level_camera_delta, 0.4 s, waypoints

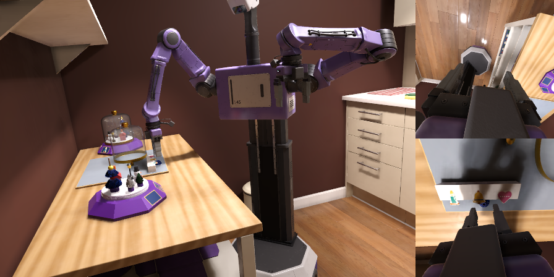R -285 392 1368, 0 100 0, -39 0 92, 37. L 280 156 1021, 0 100 0, -96 0 -28, 94. Base. Camera 459, -3 24 97, 99 10 0

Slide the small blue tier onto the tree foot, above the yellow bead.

R502544499500500501500 L500500500 B500500500
